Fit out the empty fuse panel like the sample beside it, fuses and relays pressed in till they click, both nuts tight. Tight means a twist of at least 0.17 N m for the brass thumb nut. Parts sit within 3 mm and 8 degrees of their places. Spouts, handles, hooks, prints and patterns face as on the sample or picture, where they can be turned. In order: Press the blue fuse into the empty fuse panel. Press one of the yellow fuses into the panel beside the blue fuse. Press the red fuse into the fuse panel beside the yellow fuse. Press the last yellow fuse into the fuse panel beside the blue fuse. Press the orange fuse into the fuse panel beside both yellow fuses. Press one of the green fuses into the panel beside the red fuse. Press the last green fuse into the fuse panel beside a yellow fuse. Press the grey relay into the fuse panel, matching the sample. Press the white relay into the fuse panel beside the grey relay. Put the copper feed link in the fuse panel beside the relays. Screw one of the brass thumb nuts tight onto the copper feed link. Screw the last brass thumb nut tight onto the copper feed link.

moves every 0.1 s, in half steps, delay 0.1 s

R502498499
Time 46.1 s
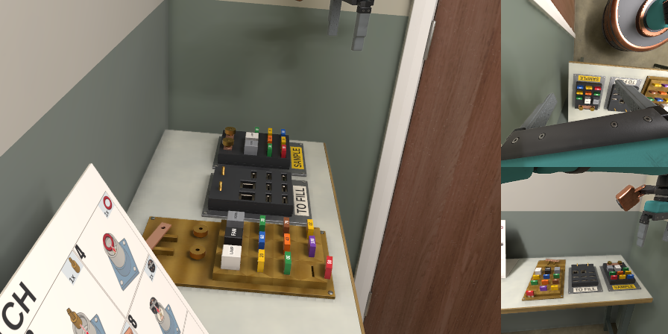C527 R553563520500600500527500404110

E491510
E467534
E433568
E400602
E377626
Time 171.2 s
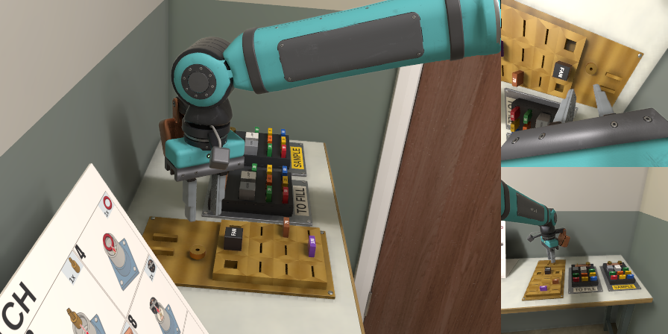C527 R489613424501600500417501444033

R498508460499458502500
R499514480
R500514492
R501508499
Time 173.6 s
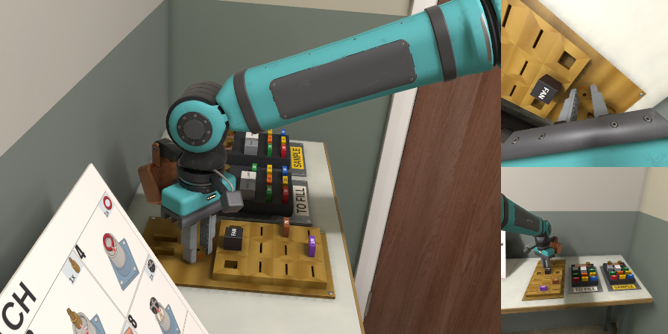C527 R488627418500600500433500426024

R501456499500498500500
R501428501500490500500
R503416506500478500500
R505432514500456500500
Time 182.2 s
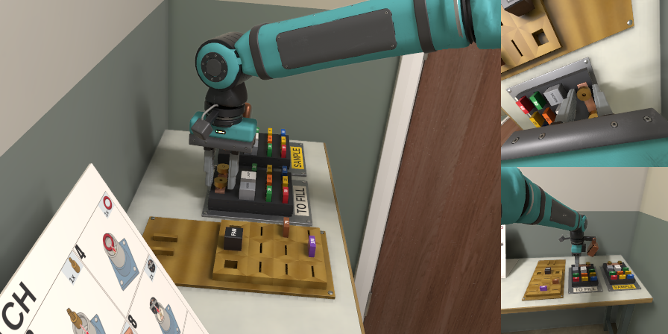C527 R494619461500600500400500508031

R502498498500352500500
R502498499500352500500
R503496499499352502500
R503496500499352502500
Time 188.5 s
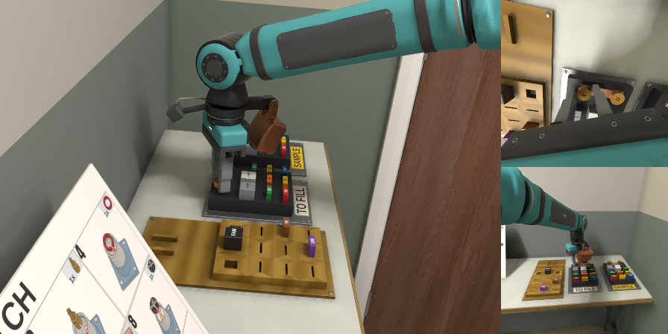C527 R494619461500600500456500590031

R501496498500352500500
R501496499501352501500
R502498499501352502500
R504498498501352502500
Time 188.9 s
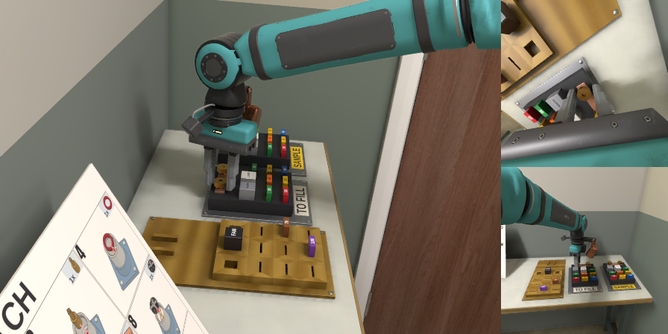C527 R494619461500600500404500528031

R504498499500352500500
R502496498500352500500
R502496498500352500500
R501496498500352500500
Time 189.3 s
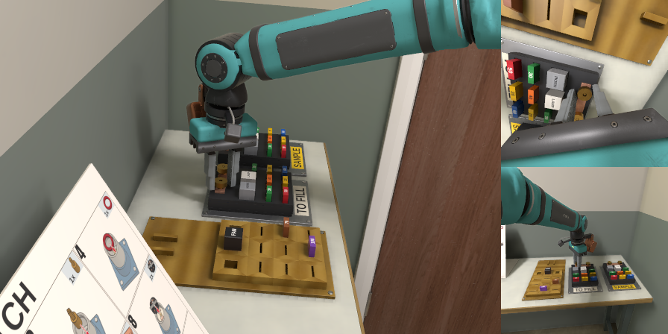C527 R495619461500600500414500449031

R503498500500352500500
R501498499499352501500
R502498499498352501500
R502498499499352503500
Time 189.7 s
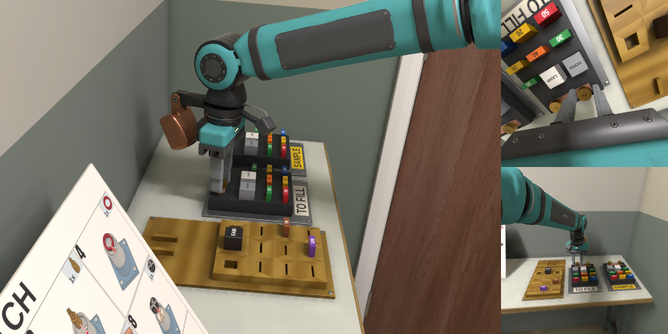C527 R494619461501600500479500402031

R502496500500352502500
R502496498500352500500
R503496499500352500500
R503498499500352500500
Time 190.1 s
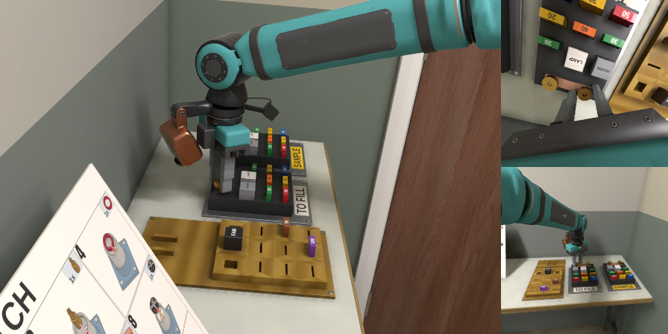C527 R495619461500600500557500418031

R503498500500352500500
R502498499500352500500
R502498499500352500500
R502498500500352500500
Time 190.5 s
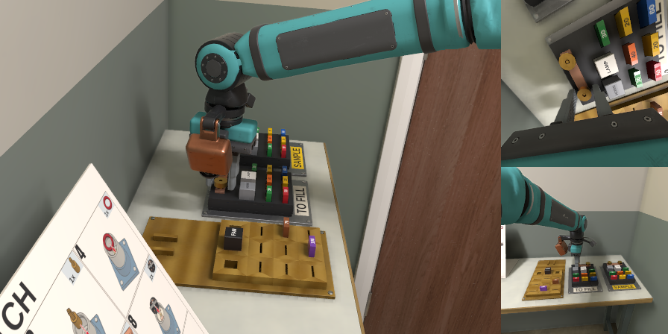C527 R495619461500600500599500486031

R502498500500352500500
R502496498500360500500
R501496498500398500500
R501496498500442500500
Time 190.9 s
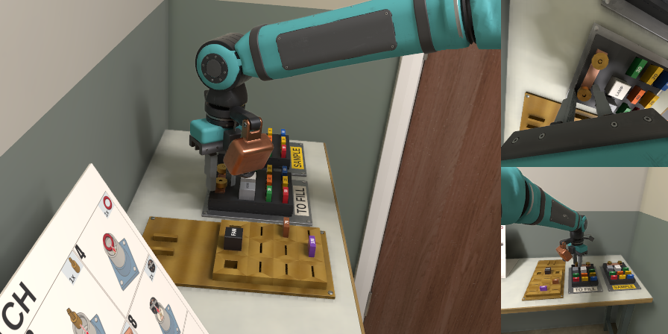C527 R495619461500600500579500562031

hold
R501498499500494500489
hold
hold
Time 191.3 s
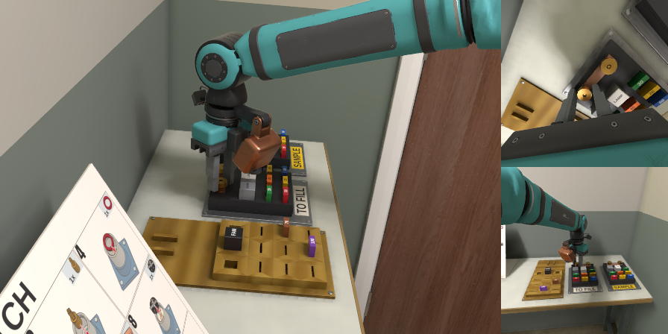C527 R494619461500600500567500574024

hold
hold
R504498499500502500495
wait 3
R503498497500544500500
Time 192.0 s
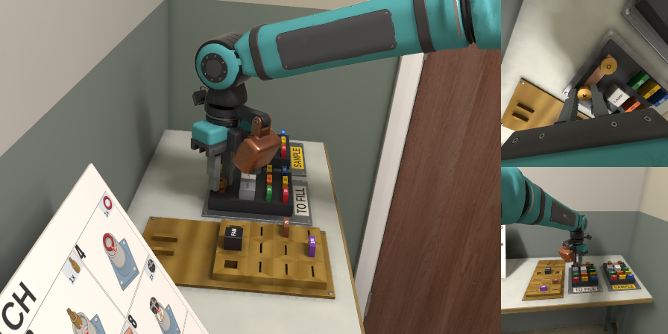C527 R494619461500600500568500574024

R503498497500590500500
R503498497500630500500
R503498500500644500500
R503498499500648500500
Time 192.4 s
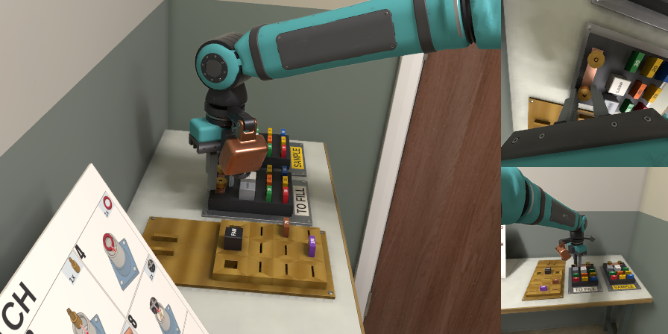C527 R494619461500600500593500536024

R502498499500650500500
R502498498500650500500
R502498498500648500500
R502498499500648500500
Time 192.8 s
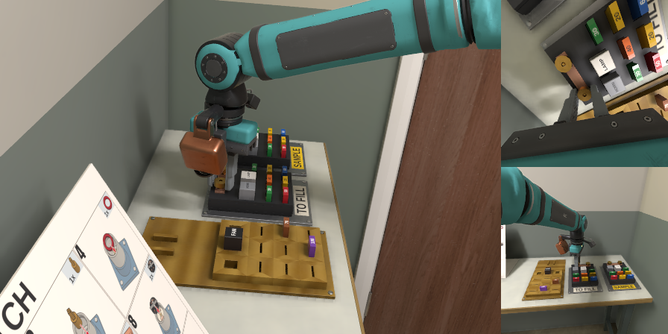C527 R495619461500600500589500455024

R502498499500648500500
R501498499500648500500
R501498498500648500500
R501498498500648500500
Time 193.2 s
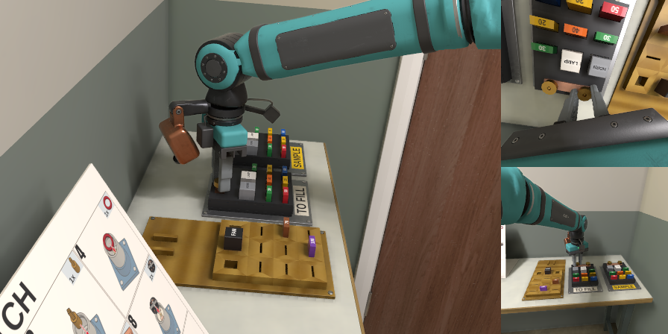C527 R495619461501600500528499404024

R500498498500648500500
R502498500500648500500
R502498500500648500500
R502498499502648499500
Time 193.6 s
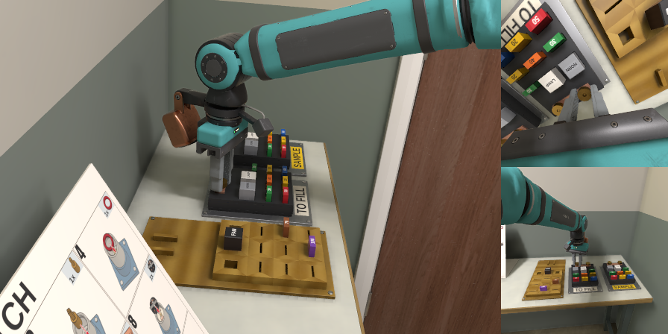C527 R495619461500600499449499414024

R502498499502648499500
R500498500503648500500
R502498501502648501500
R502498501502648501500
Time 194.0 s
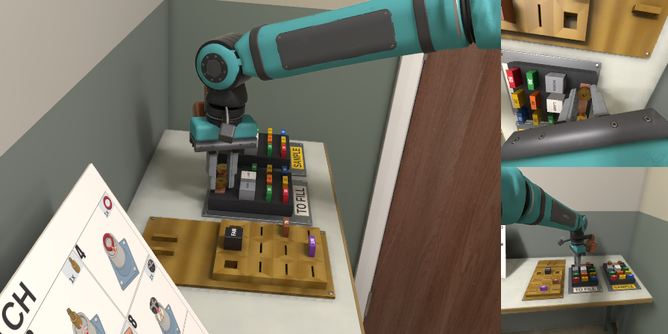C527 R495619461500600499402500479024

R502498500500648500500
R502498500500648500500
R502498499500648500500
R502498499500648500500
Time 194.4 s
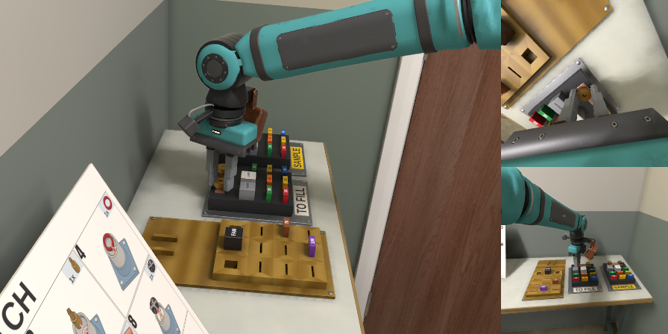C527 R494619461500600500418500558024

R503498500500648500500
R503498500500648500500
R503498499500640500510
R502498499500602500507
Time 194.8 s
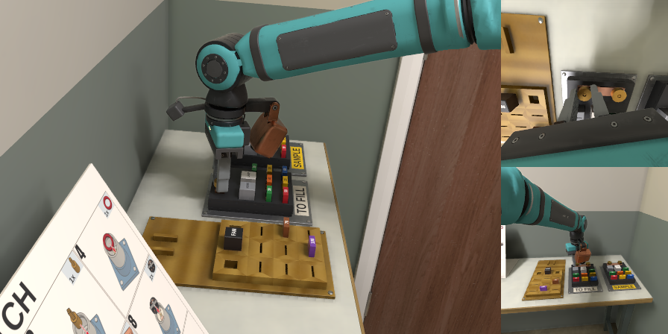C527 R494619461500600500487500599027

R502498498500550500500
R502498500500476500500
R502496500500416500500
R502496500500374500500
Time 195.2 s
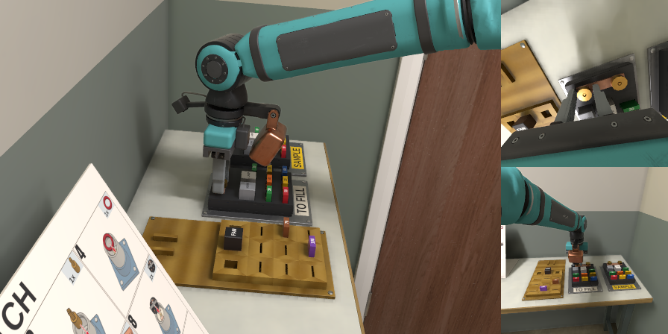C527 R494620461500600500511500599031

R502496498500358500500
R502498498500352500500
R503498499500352500500
R503498499500352500500
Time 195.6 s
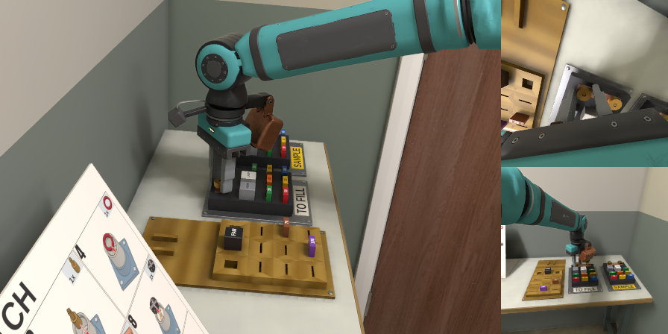C527 R494619461500600500438500579031

R501496499500352500500
R502496499501352502500
R502496499501352502500
R504498497500352502500
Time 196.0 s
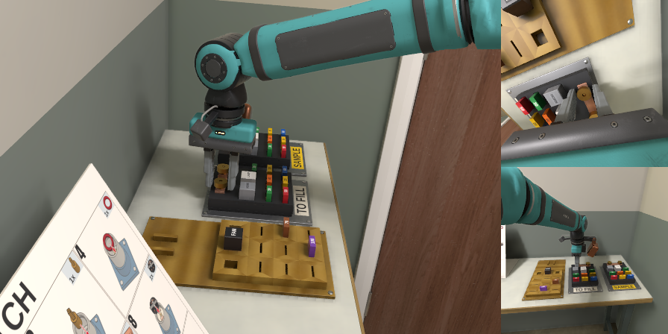C527 R494619461500600500400500508031

R504498498500352500500
R502498498500352500500
R503498499500352500500
R501498498500352500500
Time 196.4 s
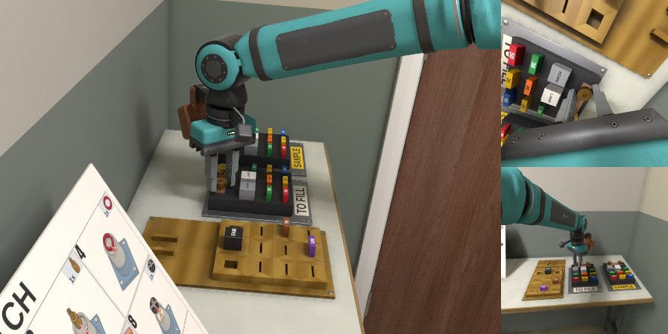C527 R495620461500600500426500433031

R501496499500352500500
R502496499500352500500
R502496499498352501500
R502498500498352500500
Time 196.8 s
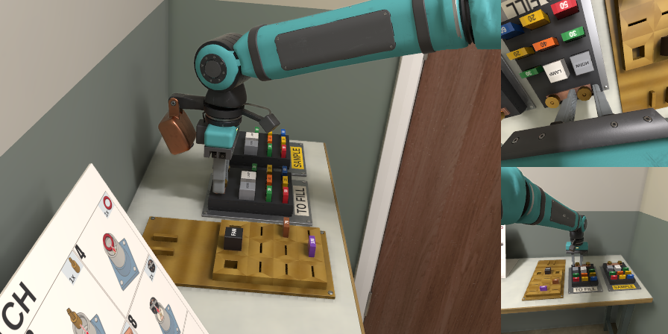C527 R494619461501600500499500400031

R502498500500352500500
R503498499499352502500
R503496499499352502500
R503496500500352500500
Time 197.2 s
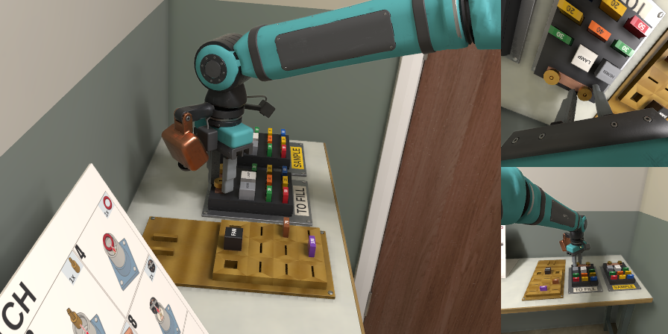C527 R494620461500600500573500431031

R502498499500352500500
R502498499500352500500
R501498498500352500500
R502498500500352500500
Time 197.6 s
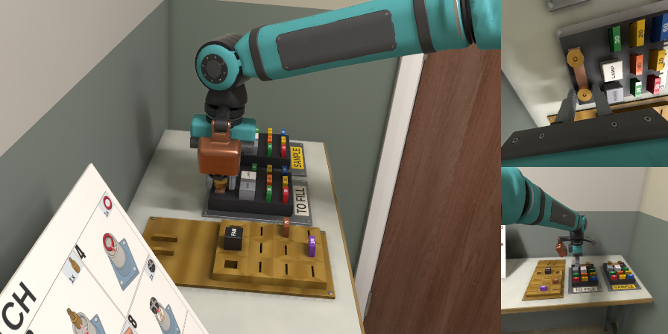C527 R495620461500600500600500507031

R502498498500360500500
R503498499500398500500
R501496498500442500500
R501496499
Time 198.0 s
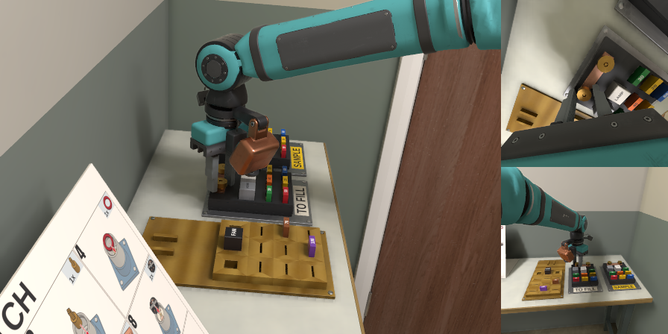C527 R495620461500600500571500570031

R501496499500494500489
hold
hold
hold
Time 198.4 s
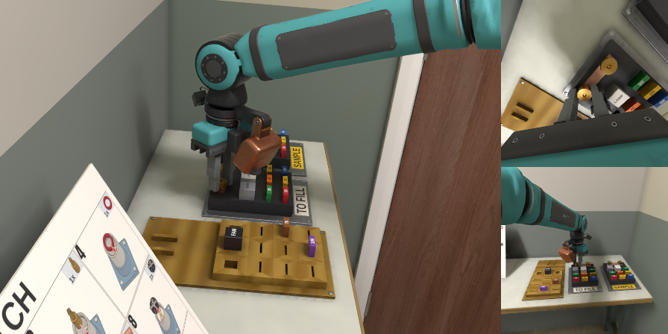C527 R494619461500600500567500574024

hold
R503498500500500500495
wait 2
R501498499500546500500
R501498499500592500500
R501498499500632500500
R503498500500644500500
R503498499500648500500
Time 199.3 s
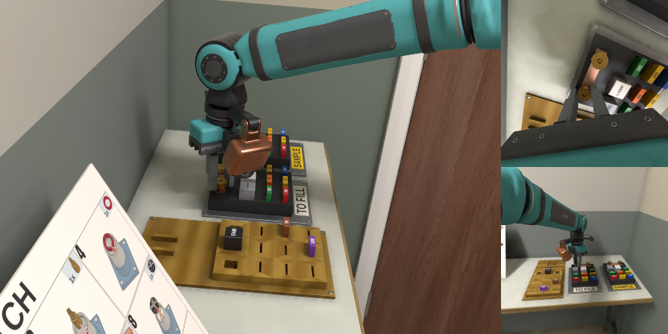C527 R494619461500600500590500544024

R502498499500648500500
R502498498500648500500
R502498498500648500500
R502498499500648500500
